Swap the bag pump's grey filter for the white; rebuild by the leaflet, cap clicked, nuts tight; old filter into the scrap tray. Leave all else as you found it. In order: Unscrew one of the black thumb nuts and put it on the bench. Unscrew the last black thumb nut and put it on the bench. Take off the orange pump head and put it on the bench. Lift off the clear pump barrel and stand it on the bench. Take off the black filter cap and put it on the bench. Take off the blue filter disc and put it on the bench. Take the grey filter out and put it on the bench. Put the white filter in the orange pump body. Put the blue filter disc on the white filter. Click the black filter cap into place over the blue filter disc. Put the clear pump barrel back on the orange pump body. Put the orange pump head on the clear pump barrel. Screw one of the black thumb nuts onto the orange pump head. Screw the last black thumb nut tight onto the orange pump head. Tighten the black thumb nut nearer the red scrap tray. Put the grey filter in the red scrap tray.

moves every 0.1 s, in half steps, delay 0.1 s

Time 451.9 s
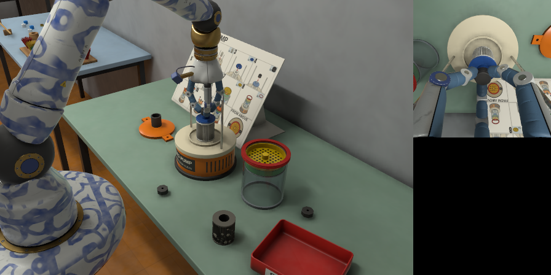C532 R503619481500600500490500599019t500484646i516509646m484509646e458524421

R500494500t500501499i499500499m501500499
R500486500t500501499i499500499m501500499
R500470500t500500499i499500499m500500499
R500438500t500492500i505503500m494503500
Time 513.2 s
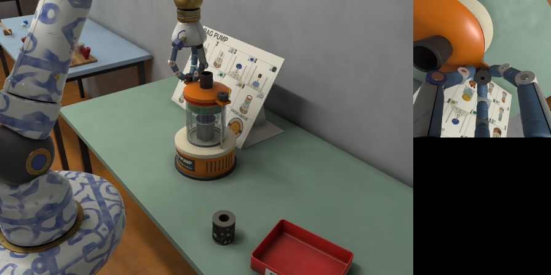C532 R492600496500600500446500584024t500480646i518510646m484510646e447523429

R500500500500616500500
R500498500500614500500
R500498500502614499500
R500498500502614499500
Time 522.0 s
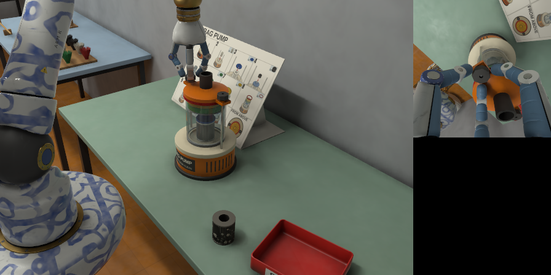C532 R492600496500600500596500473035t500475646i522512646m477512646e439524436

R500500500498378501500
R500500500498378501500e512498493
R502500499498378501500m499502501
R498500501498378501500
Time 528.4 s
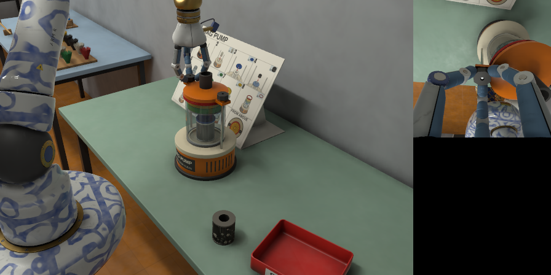C532 R492601496500600500520500402022t500482646i517509646m483511646e434526440

hold
Rt500514493i477494488m518486488
Rt500507498i490498496m508492496
R499496498t500499500i500501500m500500501
Ri501501500m499500500
Rt500499500m498501500
R500488500t500499499i501502499
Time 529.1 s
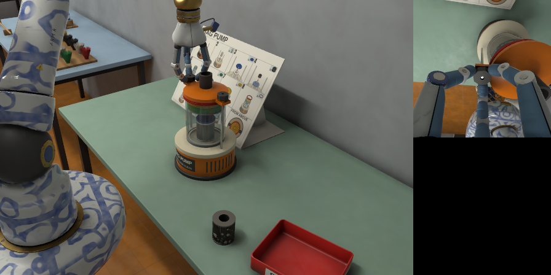C532 R491600496500600500519500402027t500479647i519509647m482512647e434526440

R500476500t500497499i502503499m497501499
R501450497500494500500t500495500i504504500m496501500
R503424497500486500500t500496500i503502500
R507420491498460501500
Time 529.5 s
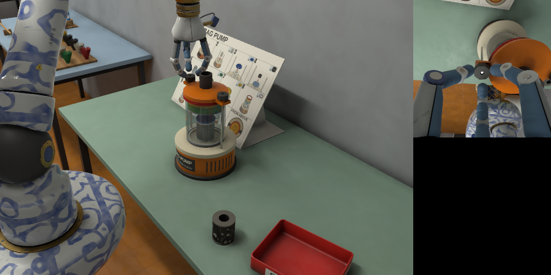C532 R492593496500600501522501402033t500476646i522512646m479513647e434524438

R511434483498430501500m499500500
R517456477498408501500
R520472473498396501500
R520484473498390501500
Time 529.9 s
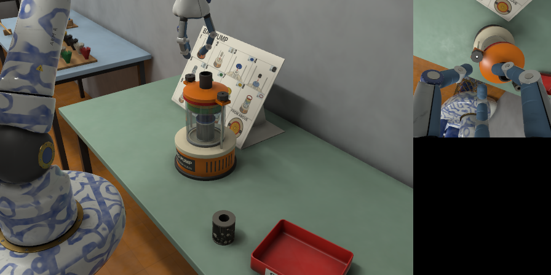C532 R494580492500600500569500427036t500474646i523513646m478513647e438522433

R519492471498388501500
R519498471498388501500
R520500473498388501500
R520504473498388501500
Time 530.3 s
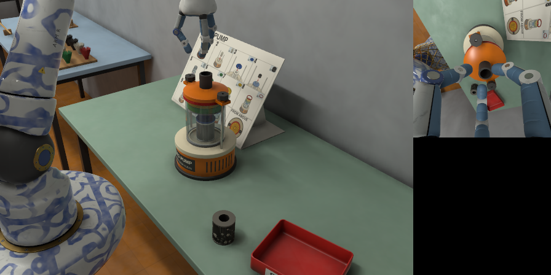C532 R499579486500600500600500500036t500474646i523513646m478513647e442520428

R519508471500388500500e509494484
R519508471500390500500
R519510471498388501500
R522508473498388501500
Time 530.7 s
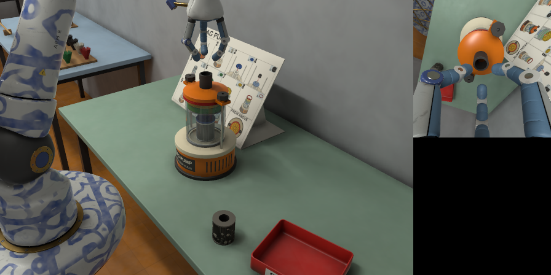C532 R503581480500600500569500573036t500474646i523513646m478513647e444519424

R520510473498388501500
R519510471498388501500
R519510471498388501500
R519510471500388500500
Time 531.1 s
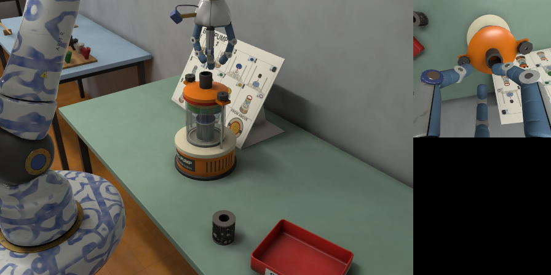C532 R507583474500600500494500600036t500474646i523513646m478513647e447518420

R520510473500390500500
R520510473500394500500
R516514475498402501500
R512518481499428498500
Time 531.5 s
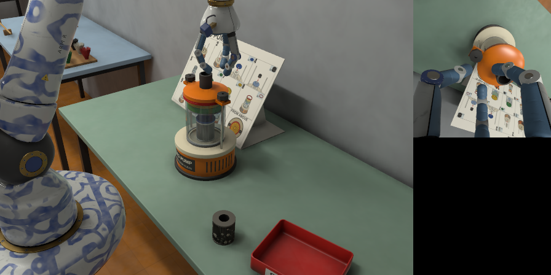C532 R511585469499600500425499566036t500474646i523513646m478513647e450518416

R507524489499458498500
R502518495500480500500
R502508499500492500500
hold
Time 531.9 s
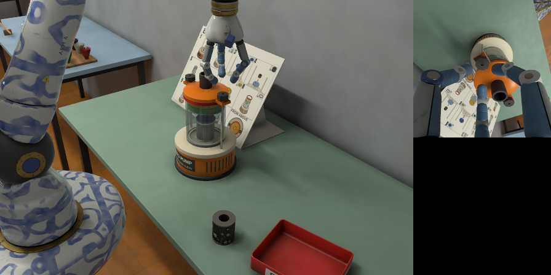C532 R513589467500600500409500542036t500474646i523513646m478513647e451518415

hold
R498508501
R497520499
R500536500
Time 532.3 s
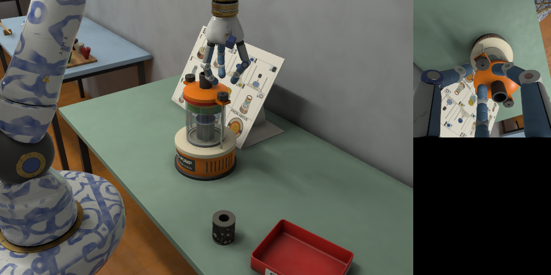C532 R513590467500600500409500541036t500474646i523513646m478513647e451518415

R500544500
R500540500
R497528499t500502501i498500501m503498500
R499514498t500504501i496498501m505497500e497500508
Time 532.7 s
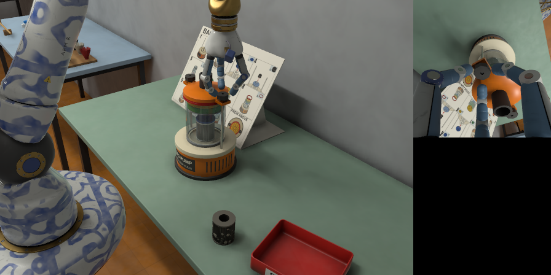C532 R513599467500600500409500541036t500474646i523513646m478513647e452519416

R500506500t500505500i496498500
Rt500506500i495497500m505497500
Rt500501500i495497500m505497500
Rm501500500
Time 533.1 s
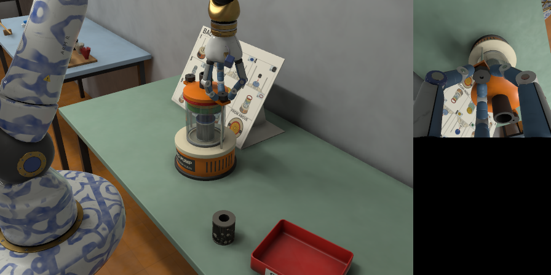C532 R513600467500600500409500542026t500478648i518511647m482510647e451519417

Rt500506498i496497498m505497498
R500502500500508500500t500514494i488493493m513493493
R500500500500544500500t500519491i481490488m520489488
R500500500500584500500t500515493i485492491m516490491
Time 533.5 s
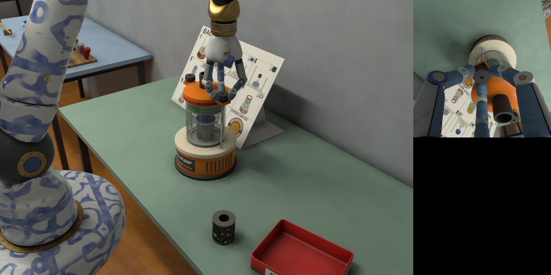C532 R513600467500600500412500547024t500479647i517509647m483510647e451519418

R499500498500606500500t500514494
R499498498502610499500i483491491m516489491
R497498499502610499500t500516493i481490490m518488490
R498498501500606500500t500517492i479489488m520487488
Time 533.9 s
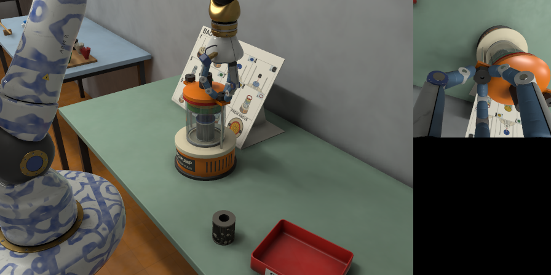C532 R513600467500600500468500595023t500480647i517509646m484510646e449519419

R498498501500598500500t500518491i478489487m521486486
R498498501502586499500
R498498501502574499500t500516492i480490489m518487488
R498498501500566500500t500518491i478489487m520485487
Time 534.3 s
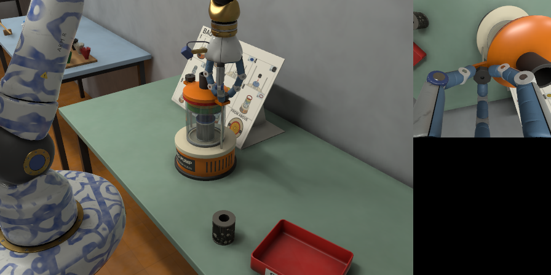C532 R513600467500600500534500594023t500480646i517509646m484510646e448519421

R498498501500562500500
R500498500502560499500
R500498500502560499500
R500498500500560500500
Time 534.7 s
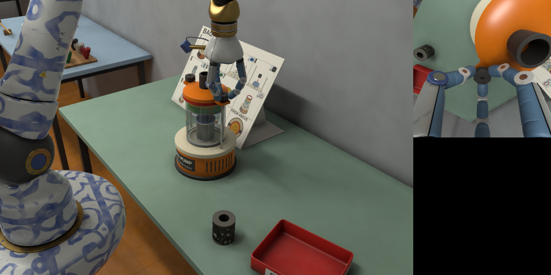C532 R513600467500600500572500569023t500480646i517509646m484510646e447519423

R500498500500560500500e490502514
R498498501502560499500
R498498501502560499500i476491487m519483487
R500496500500560500500
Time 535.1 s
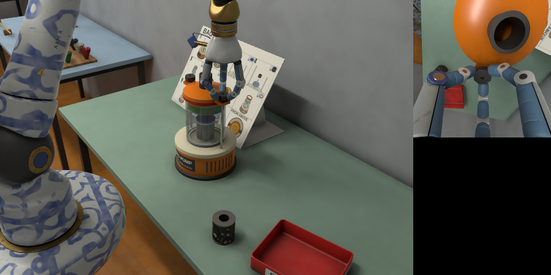C532 R513600467500600500595500532023t500481646i518507646m485512646e446520425

R500496500500560500500t500517492i475494487m517481487
R500496500502560499500
R500496500502562499500i475495487m517480487
R500496500499558498500
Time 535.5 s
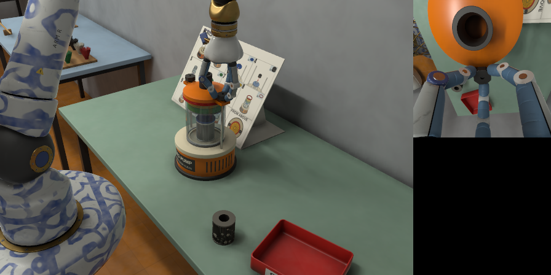C532 R513600467500600500599501489022t500481646i518507646m485512646e445520427

R500496500499544498500
R500496500500530500500i474496487m517479486
R499496498500522500500
R499496498502520499500
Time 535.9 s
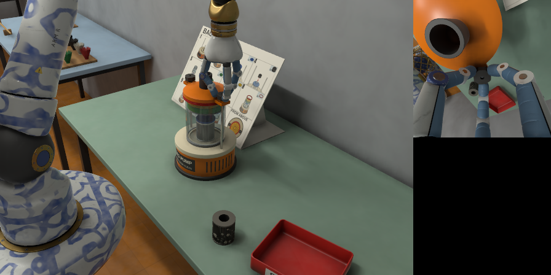C532 R513600467499600500592500461022t500481646i518507646m485512646e444520428

R499496498502522499500i474497487m516478486
R500500500500494500500
R500500500498484501500i472499486m515476486
hold
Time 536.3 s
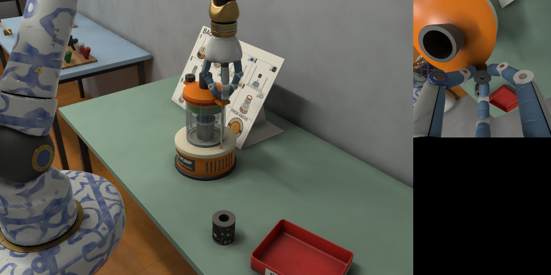C532 R513600467500600500591501459022t500481646i517508646m485512646e444521428

hold
hold
R499498498499502498500t500508496i488496494m510490494
R499496498t500499500i499500500m501500500
Ri501501500m499500500
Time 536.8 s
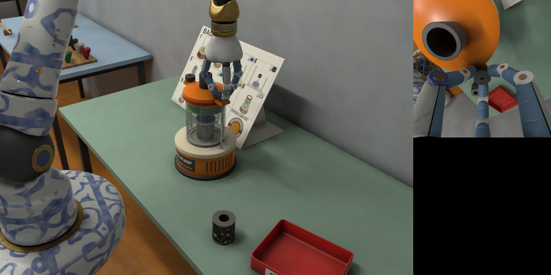C532 R513600467500600500592500460024t500481646i518507646m484513647e444520428

R499496498i499501500m499499500
R499486498t500500499i499501500m499499500
R499474498t500499499i500501499m498500499
R499466492t500493500i505505499m493503500
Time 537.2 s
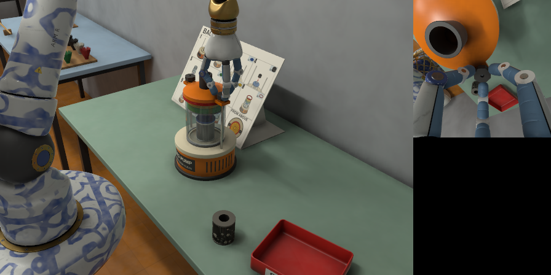C532 R513597467500600500591500459026t500479646i519509647m483512647e443520427

R500470483t500487501i511508500m488505500
R500496461500498500500t500483500i514510500m485507500
R500526438500494500500t500483500i515510500m485508500
R498548415500494500500
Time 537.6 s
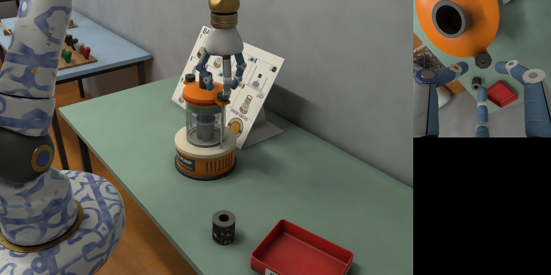C532 R513597459500600500592500461059t500462646i532518646m468519647e442517422

R497560401500494500500i506504500
R498564392500492500500m497501500
R498564392498492501500
R498566392498494501500
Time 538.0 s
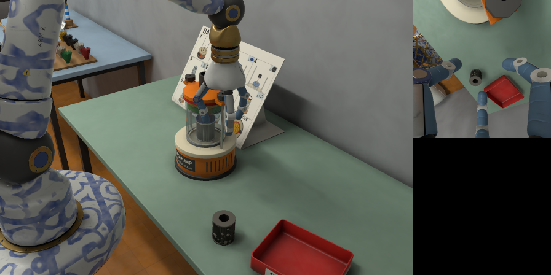C532 R513610437500600500594500466071t500456646i538522646m463522647e442514414

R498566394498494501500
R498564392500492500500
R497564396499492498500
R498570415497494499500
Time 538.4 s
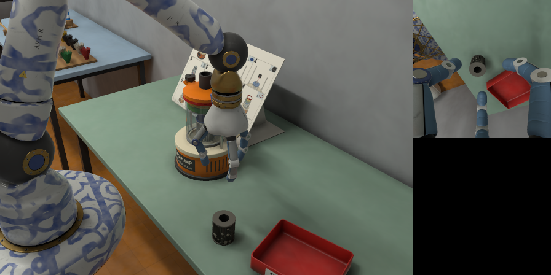C532 R513624415500600501596500471072t500456646i538522646m462522647e446514410

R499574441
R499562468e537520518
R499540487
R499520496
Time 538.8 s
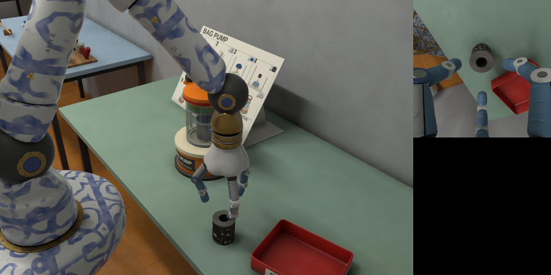C532 R513637407500600500596500472072t500456646i538522646m462522647e454518413

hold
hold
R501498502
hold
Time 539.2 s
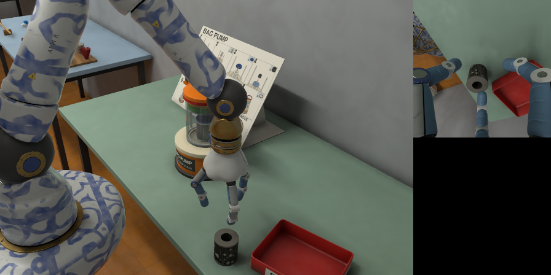C532 R512638407500600500596499472072t500456646i538522646m462522647e455518413

hold
R499500498
R500500489500498500500
R501498474500496500500
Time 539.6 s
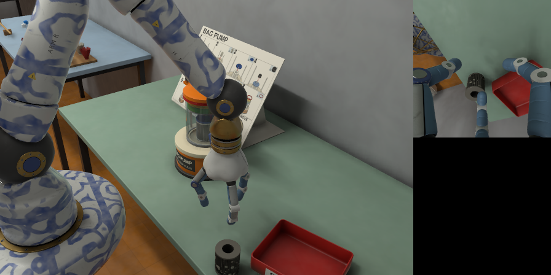C532 R512638406501600500596499473072t500456646i538522646m462522647e455518412

R500498449500494500500
R500500427500492500500
R499508419500490500500
R500520427498490501500
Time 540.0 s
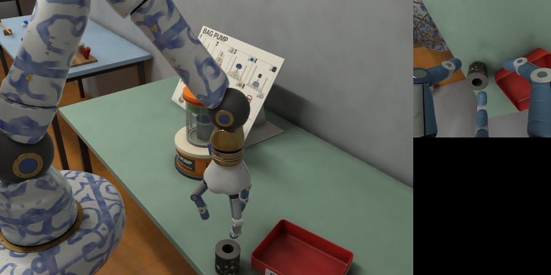C532 R513638393501600500598499479072t500456646i538522646m462522647e457518407

R499542451
R500556477t500503500i498499500m503498500
R499550492t500505500i496498500m504497500
R499534498500500500500m505497500
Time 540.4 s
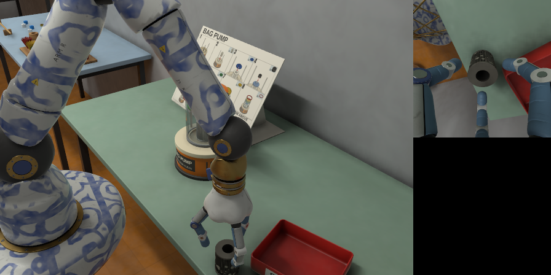C532 R513648386500600500598499481068t500458646i537521646m464521647e465522405

R498516501t500505500i496497500m505497500
Rt500505500i496497500m505498500
Rt500505500i496497500m505497500
Rt500505500i496498500m505497500
